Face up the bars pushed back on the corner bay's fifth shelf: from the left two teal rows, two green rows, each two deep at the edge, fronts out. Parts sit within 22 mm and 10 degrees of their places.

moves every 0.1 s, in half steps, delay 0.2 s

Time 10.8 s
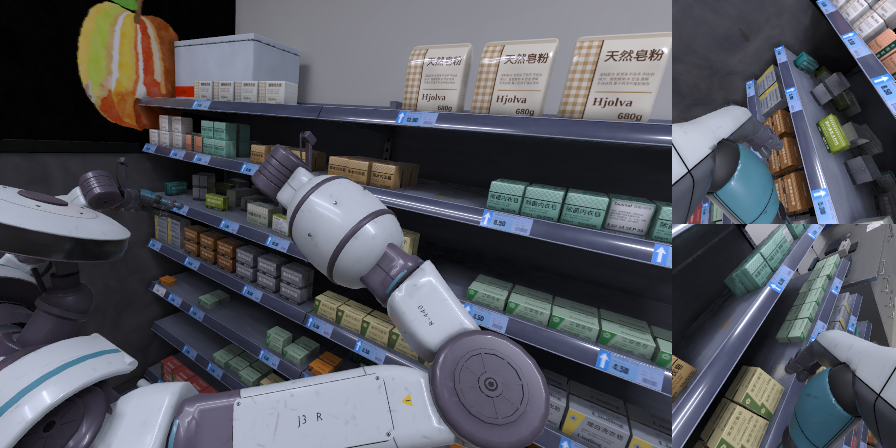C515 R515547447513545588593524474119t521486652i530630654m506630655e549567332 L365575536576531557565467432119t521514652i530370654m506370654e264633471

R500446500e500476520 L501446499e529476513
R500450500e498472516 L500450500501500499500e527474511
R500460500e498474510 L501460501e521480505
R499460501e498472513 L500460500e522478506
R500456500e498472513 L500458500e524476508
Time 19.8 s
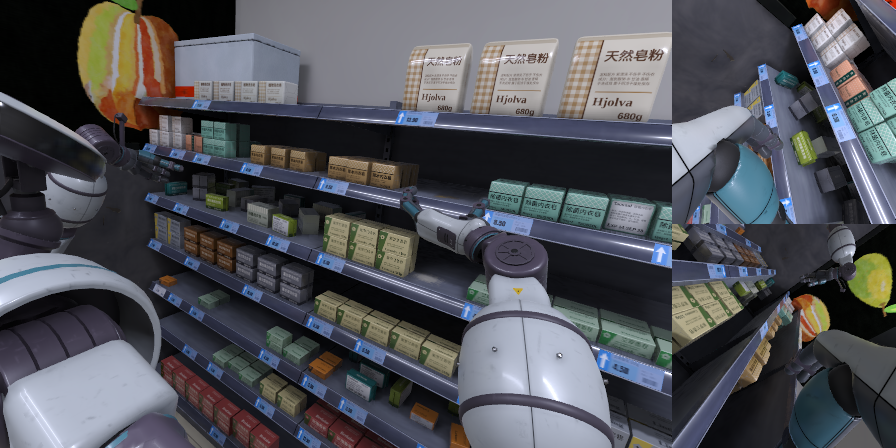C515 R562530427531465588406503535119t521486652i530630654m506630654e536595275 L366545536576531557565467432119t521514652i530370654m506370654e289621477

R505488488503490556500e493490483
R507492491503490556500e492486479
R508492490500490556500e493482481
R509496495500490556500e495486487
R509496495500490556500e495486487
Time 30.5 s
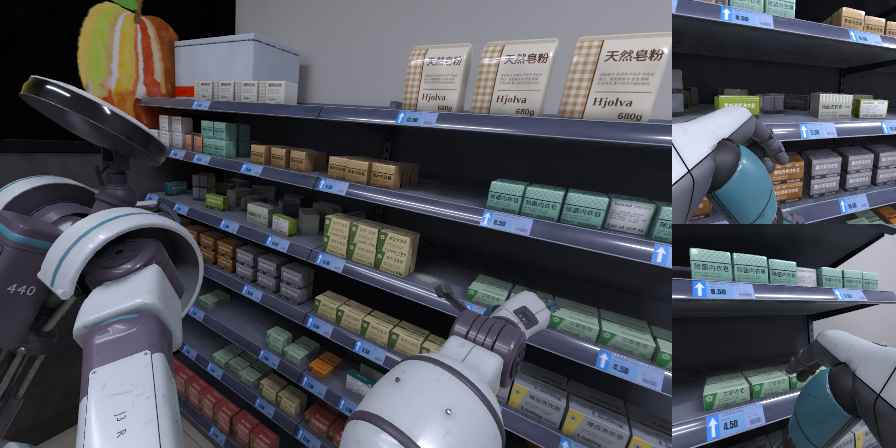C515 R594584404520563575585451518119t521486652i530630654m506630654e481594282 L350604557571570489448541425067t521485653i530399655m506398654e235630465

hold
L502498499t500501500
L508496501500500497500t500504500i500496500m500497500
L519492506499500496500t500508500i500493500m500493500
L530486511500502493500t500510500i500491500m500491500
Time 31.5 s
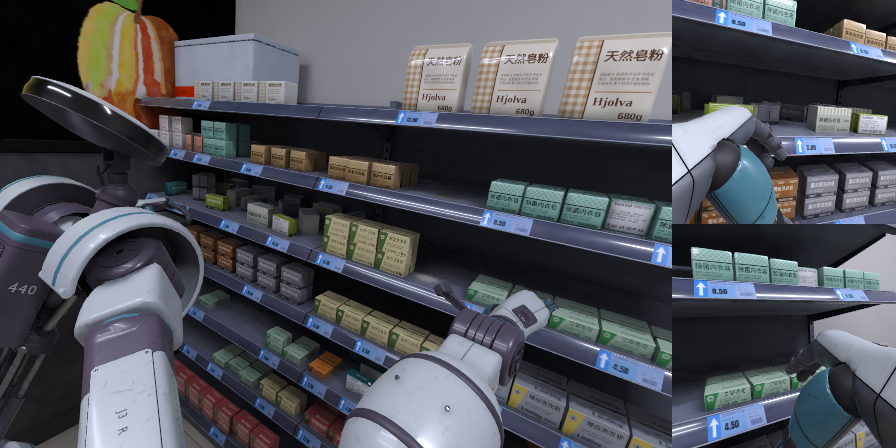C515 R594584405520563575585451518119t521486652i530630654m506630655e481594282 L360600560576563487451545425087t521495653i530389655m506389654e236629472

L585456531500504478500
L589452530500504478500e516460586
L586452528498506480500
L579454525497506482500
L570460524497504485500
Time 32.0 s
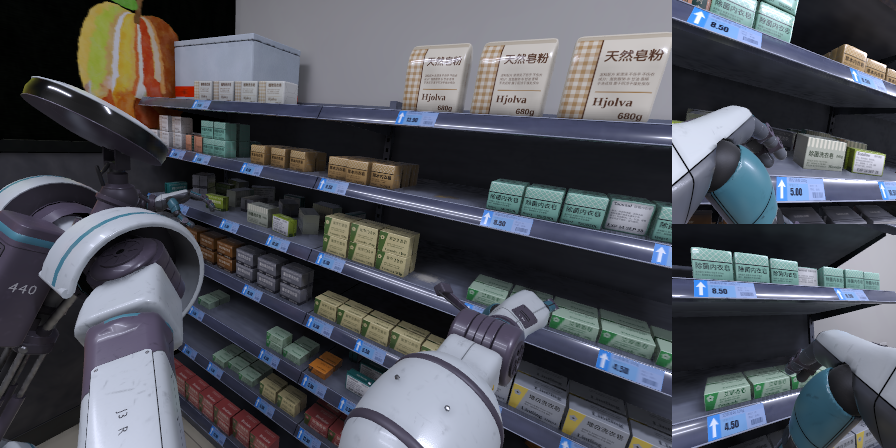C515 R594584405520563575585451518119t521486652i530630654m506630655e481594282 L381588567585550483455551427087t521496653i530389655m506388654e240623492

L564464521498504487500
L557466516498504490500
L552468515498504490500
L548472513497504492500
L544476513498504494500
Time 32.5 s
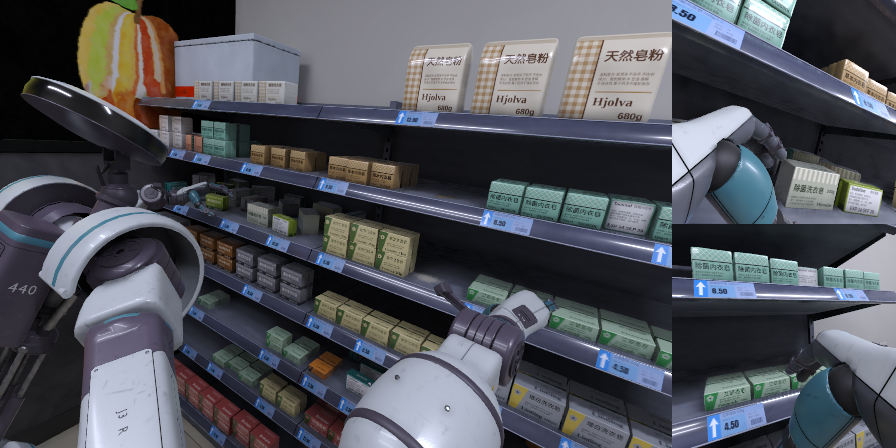C515 R594584405520563575585451518119t521486652i530630654m506630654e481594282 L398578572589540477456554428087t521496653i530389655m506388654e245612511

L541476510498502494500
L543478509497502495500
L545480508498504497500
L546480507497506500500e537488542
L549486504496506501500
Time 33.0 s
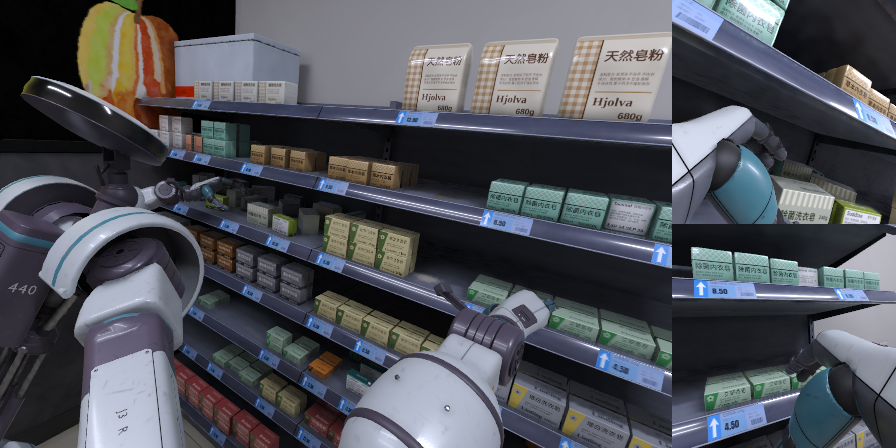C515 R594584405520563575585451518119t521486652i530630654m506630655e481594282 L409572575589535472456554428087t521496653i530389655m506388654e252607522

L552488505497506502500
L559494500495506506500
L559496500494504509500
L553504502494502512500
L541514503492500513500
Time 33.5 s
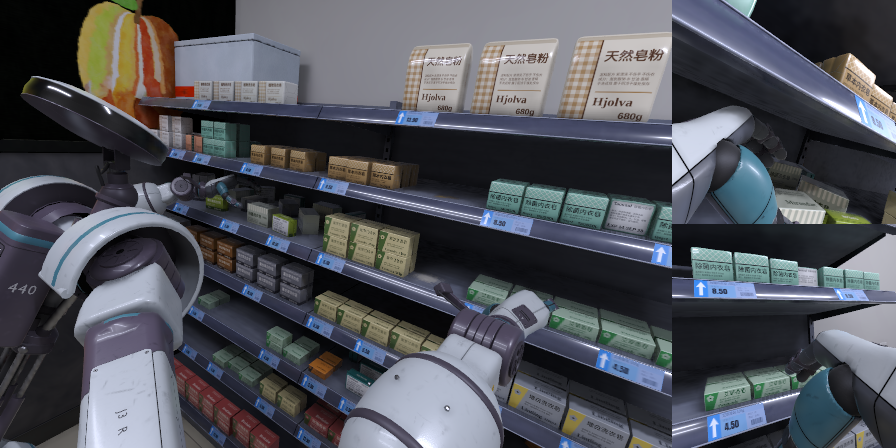C515 R594584405520563575585451518119t521486652i530630654m506630654e481594282 L423569575586537466450550429087t521496653i530389655m506388654e264606533

L528518505492500510500
L517518503496498508500
L507512503
hold
L500500500
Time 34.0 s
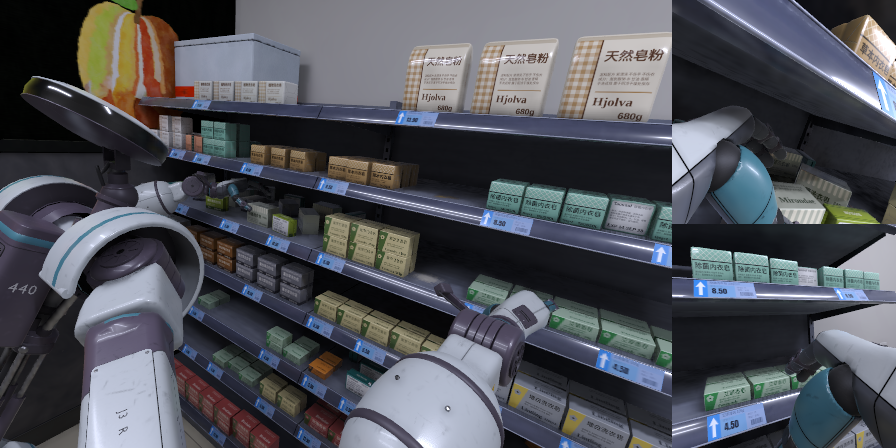C515 R594584405520563575585451518119t521486652i530630654m506630655e481594282 L431573576583542463446542427087t521496653i530389655m506388654e272605540

hold
hold
L503506500498500501500
L504512499498498504500
L507520503496498505500
L508524504496496505500
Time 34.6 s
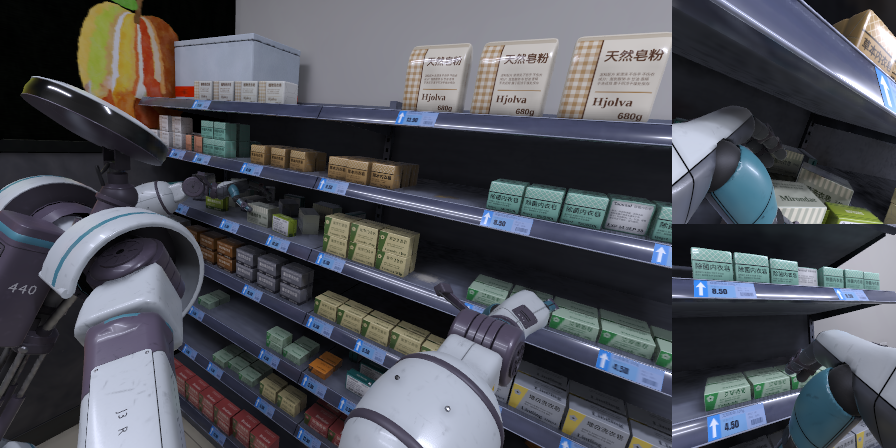C515 R594584405520563575585451518119t521486652i530630654m506630654e481594282 L431573576583543463446541426087t521496653i530389655m506388654e272604540

L507528507496494505500
L506528505497494507500
L503526500499496506500
L503520498
L500510497
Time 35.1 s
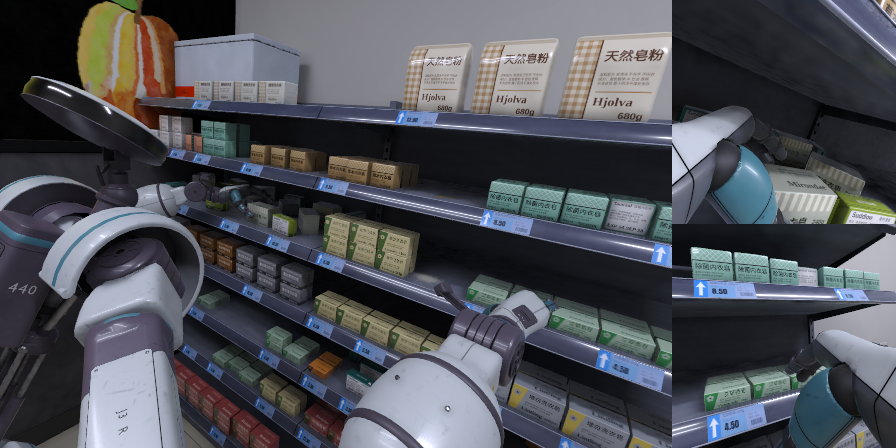C515 R594584405520563575585451518119t521486652i530630654m506630655e481594282 L433580577582546465447536423087t521496653i530389655m506388654e272604540

hold
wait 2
L500502500t500495500i500503500m500503500
L500504500t500494500i500504500m500505500
L500506500t500494500i500504500m500505500
Lt500495500i500504500m500505500
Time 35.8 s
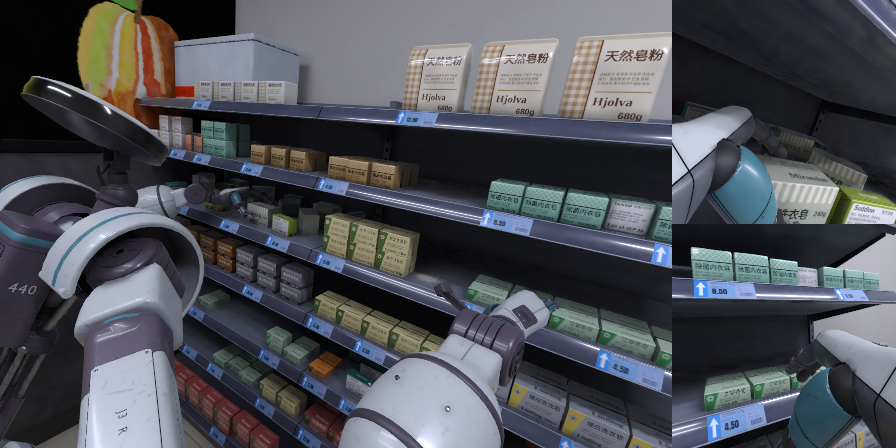C515 R594584405520563575585451518119t521486652i530630654m506630654e481594282 L433582577582546466448536423085t521495653i530389655m506389654e272605540

L500504500t500496500i500504500m500505500
L500504500t500496500i500499500m500505500
Lt500496500i500499500m500505500
Lt500496500m500505500
Lt500496500m500505500
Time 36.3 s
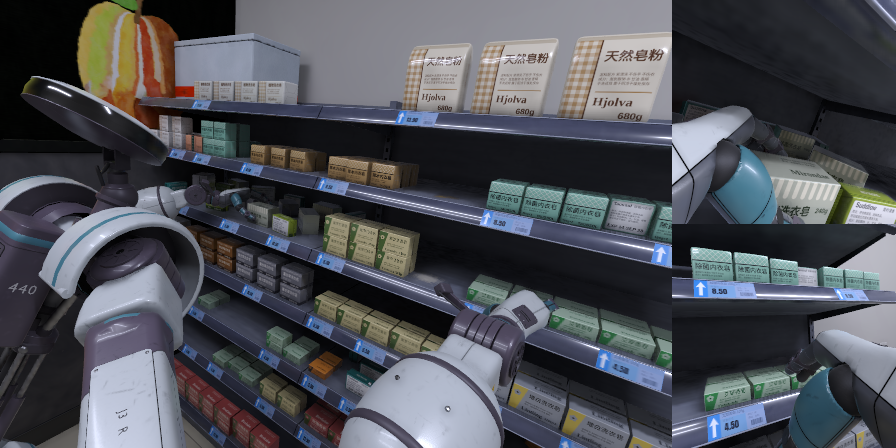C515 R594584405520563575585451518119t521486652i530630654m506630654e481594282 L433583577582546466448536423071t521487653i530393655m506397655e272605540

Lt500496500m500505500
Lm500499500
L500500500t500497500m500499500
Lt500493499i500505500m500504499
Lt501484498i500511500m500508499
L501494502t501477496i500516499m500510498
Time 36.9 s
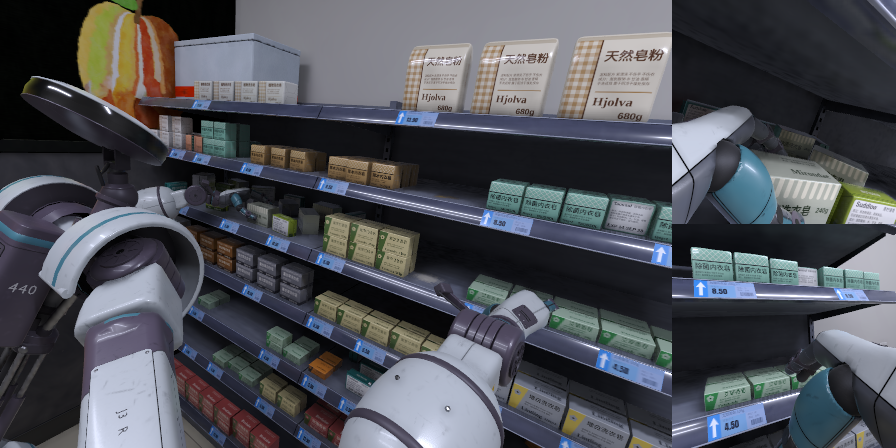C515 R594584405520563575585451518119t521486652i530630654m506630654e481594282 L433583577582546466447536423063t522481653i530393655m506401655e272605540

L500488503
L500484503t502475496i500515499m500510498
L498486501m500511498
L497490500t504474495
hold
hold
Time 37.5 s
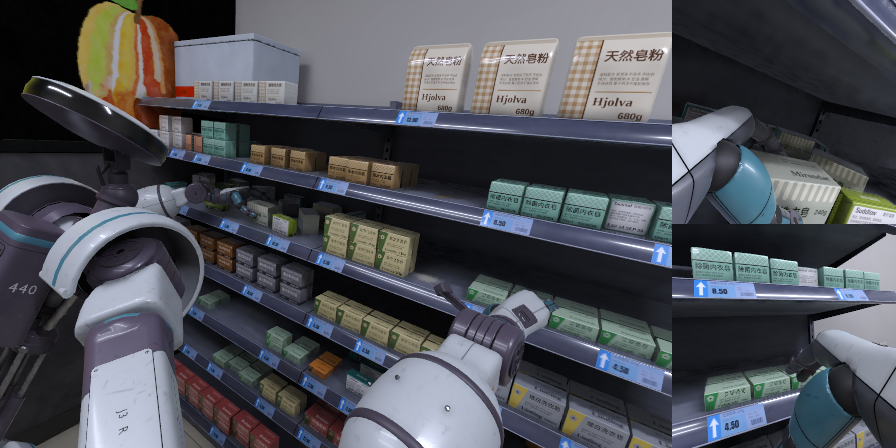C515 R594584405520563575585451518119t521486652i530630654m506630654e481594282 L433581578582546466447536423059t520480653i530398655m506404654e272604540

L500498500
hold
L502490503
L503482508502498499500e507492507
L513476518505496497500e515498511
L523478526507496495500e530508515
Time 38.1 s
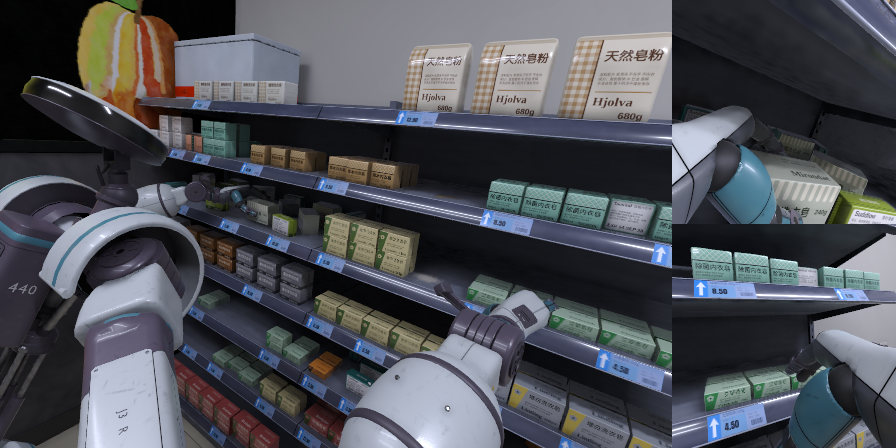C515 R594584405520563575585451518119t521486652i530630654m506630654e481594282 L433579578582546466448536423058t520480653i530398655m505404654e272604541

L543490526505496494500e548524520
L555498520503496493500
L560508502496500498500
L554512487490504502500t505474495i499514499
L541520479489506508500
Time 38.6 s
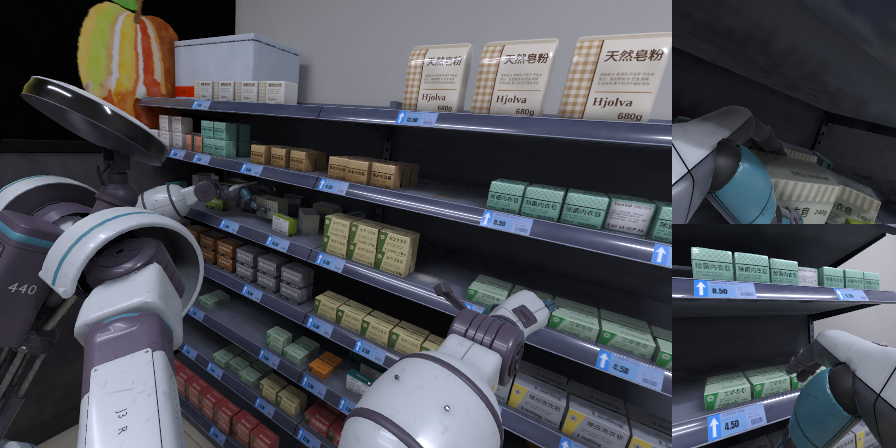C515 R594584405520563575585451518119t521486652i530630654m506630654e481594282 L443576583585544470451541423058t520479653i530398655m505404654e281607545

L526526482491504511500
L511524488492502510500
L503522490495502506500
L501512494
hold
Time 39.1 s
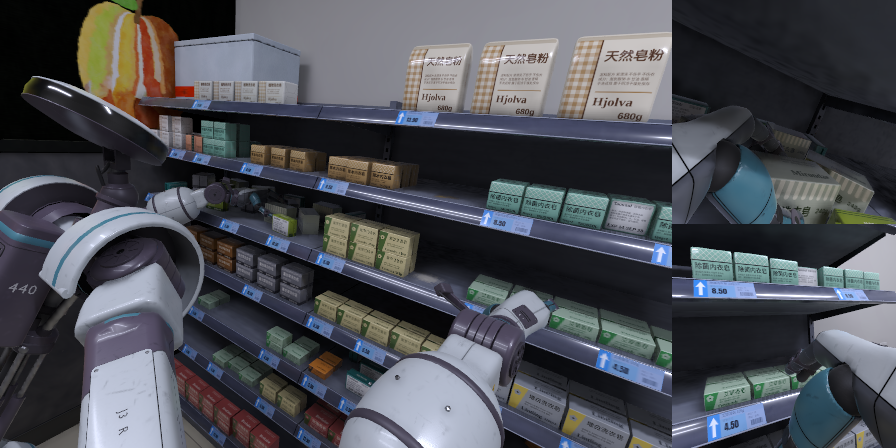C515 R594584405520563575585451518119t521486652i530630654m506630654e481594282 L450582579580547463446530421058t522480653i529398655m505405654e291611548

L502502499500500503500
hold
hold
Lt502481497i500510499m500507499
L502500499t500493500i500503500m500502500
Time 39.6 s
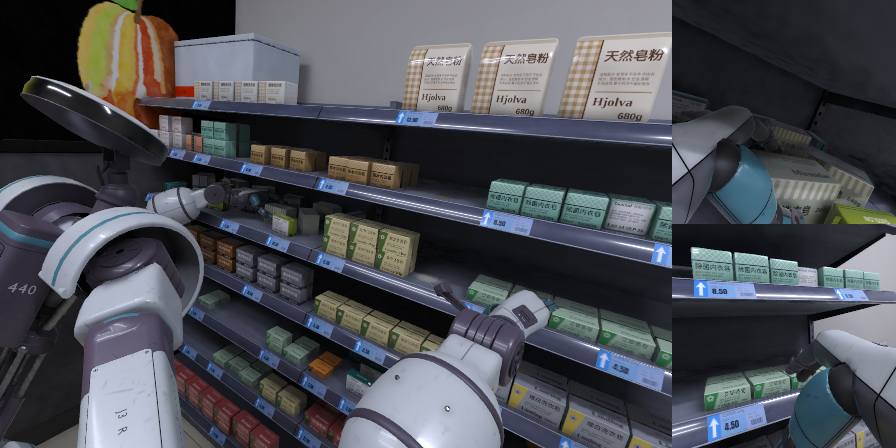C515 R594584405520563575585451518119t521486652i530630654m506630654e481594282 L450583579580548463446530422058t522479653i529398655m505405654e291611548

L502498499t500501500i500499500m500499500
L500494500
L499488498502500496500t501500500i500499500m500499500
L496480498504500492500t501500500i500499500m500499500
L493472497506500491500t500502500i500497500m500497500
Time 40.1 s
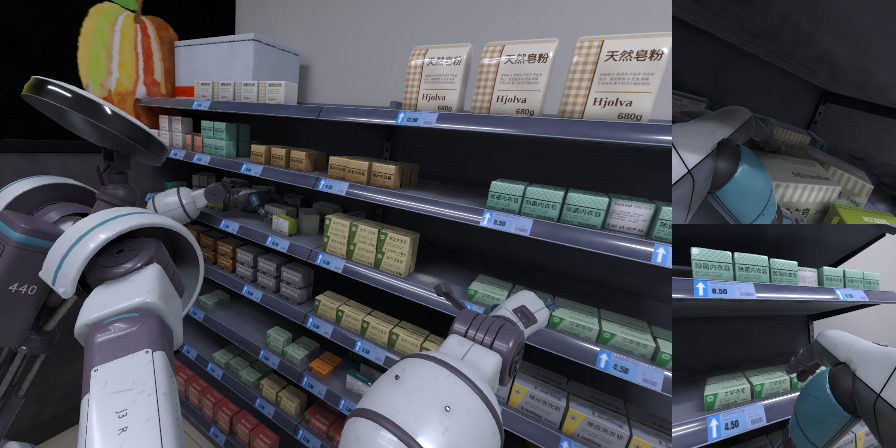C515 R594584405520563575585451518119t521486652i530630654m506630655e481594282 L450582579579548463445529422062t522482653i529397655m505403655e291610548

L490462497506500488500t500508500i500493500m500492500
L484456491508498487500i500493500m501490500
L476454487510498486500i500497500m501494500e473488492
L462458480512494486500t500502500i501501500m500499500
L448470475513492484500
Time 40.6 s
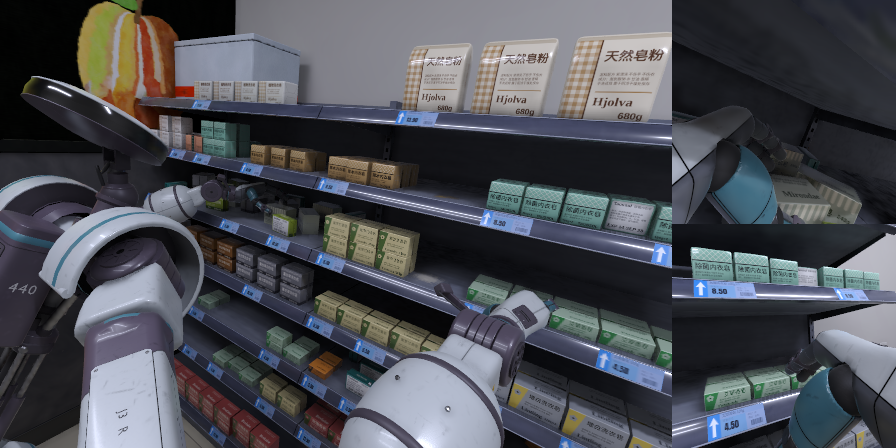C515 R594584405520563575585451518119t521486652i530630654m506630655e481594282 L448573577584542466449539423077t522489653i529389655m506394655e289611547

L436486471509490484500i500503500
L430500473505488487500i500503500
L431506478501488492500i500503500
L435508480498490494500i500502500
L439508482496490498500
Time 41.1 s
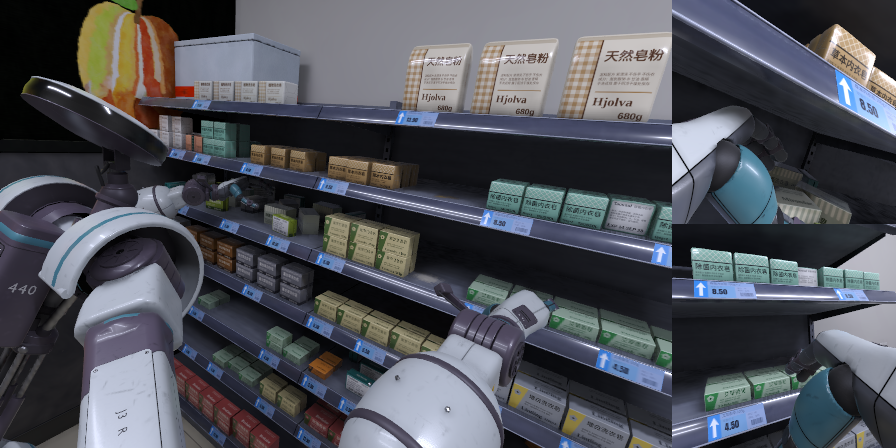C515 R594584405520563575585451518119t521486652i530630654m506630654e481594282 L433568572591534477462551423076t522490653i530393655m506394655e273609539

L440508484494490502500
L442506487495492503500
L444504490496492505500
L451504493496492505500
L454502493496494505500
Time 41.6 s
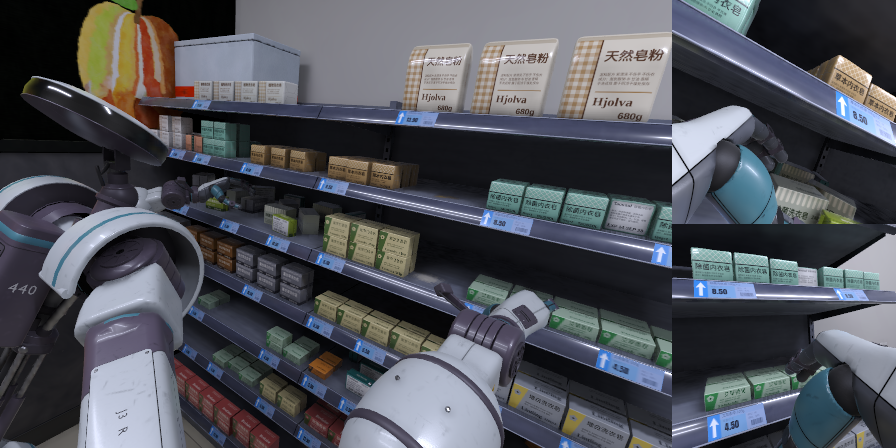C515 R594584405520563575585451518119t521486652i530630654m506630654e481594282 L418570568593533484469549418076t522490653i530394655m506394655e258608527

L459500497497494507500
L462500498499496506500
L463500499499496506500
L462500502499496506500
L459500504501496504500
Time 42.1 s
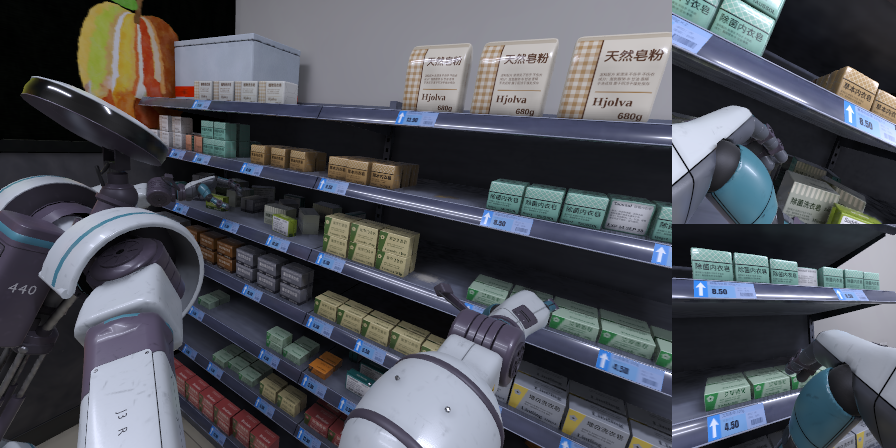C515 R594584405520563575585451518119t521486652i530630654m506630654e481594282 L407570567592537489472545416076t522490653i530394655m506394655e246601518

L455502505502496506500
L448502509502496506500
L441500514505496507500
L428502523506496505500
L415504535508496504500
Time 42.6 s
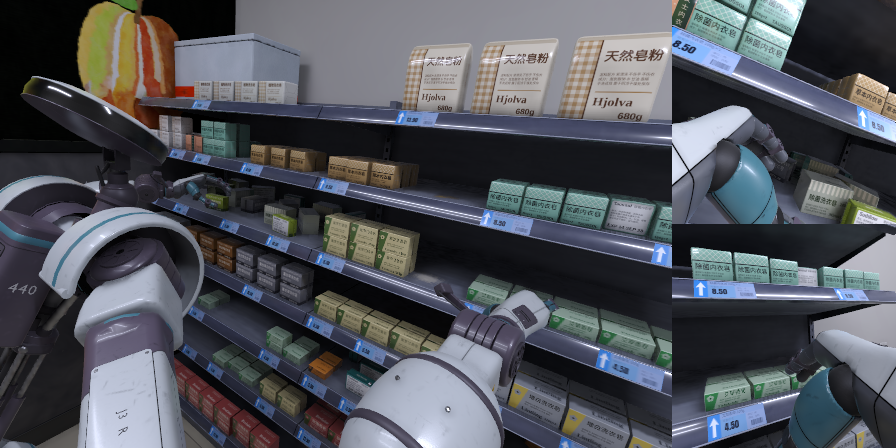C515 R594584405520563575585451518119t521486652i530630654m506630654e481594282 L395571569591541493473545415076t522490653i530394655m505394655e240602510

L406506558511496502500
L409506576516494501500e495534465
L426506596517492500500e503518490
L445504607516492501500
L472502610512492504500
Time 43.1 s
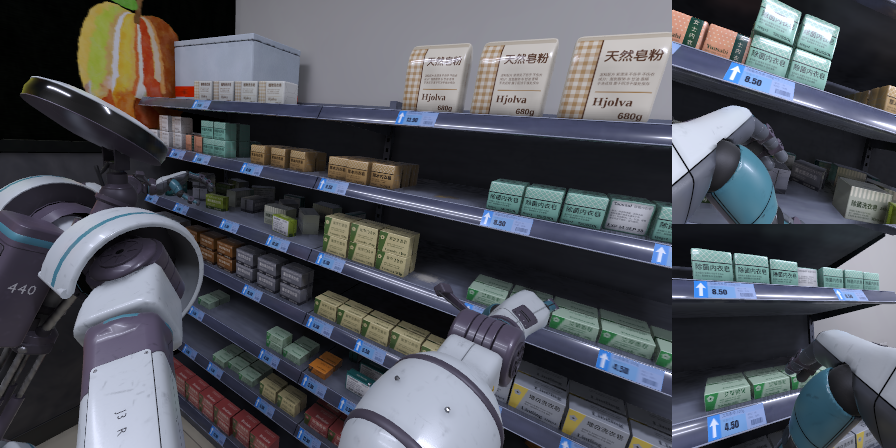C515 R594584405520563575585451518119t521486652i530630654m506630655e481594282 L373572583590544501475553419076t522490653i530394655m506394655e237611498

L492500601510494508500
L505498584506496515500
L511500568503498522500
L513502550500500524500
L514504537497500524500
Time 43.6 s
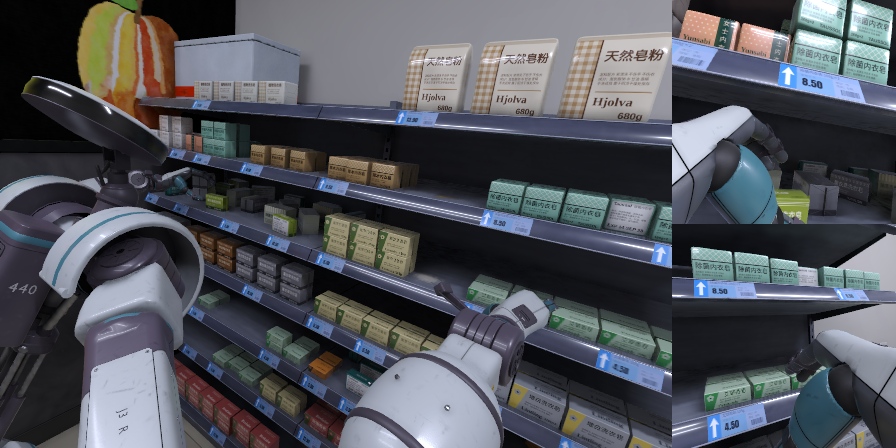C515 R594584405520563575585451518119t521486652i530630654m506630654e481594282 L369572608587549508474558423076t522490653i530394655m505394655e240605507

L510506525495498521500
L507506517497498517500
L503504508
L501500504501500504500
hold
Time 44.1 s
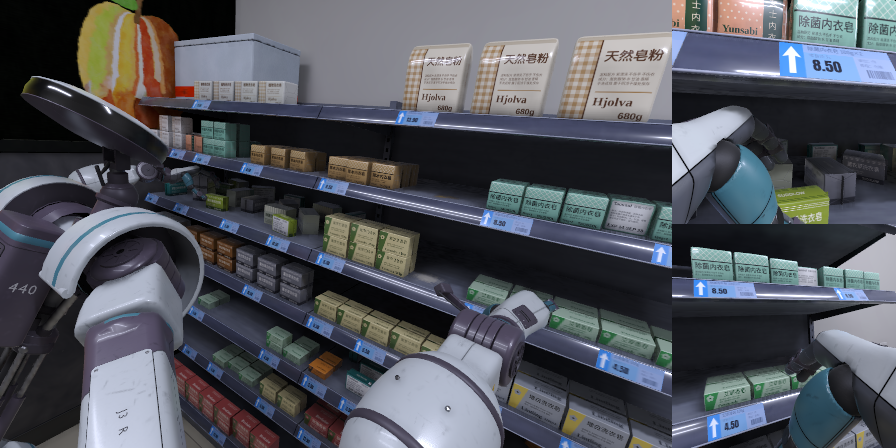C515 R594584405520563575585451518119t521486652i530630654m506630655e481594282 L371574615577564506464550421076t522490653i530394655m505394655e240586515

L500500500
hold
hold
L501502504499500506500t499497500i500503500m500504500
L503504508496500512500t499496500i500505500m500505500
L504510512495498518500m500505500
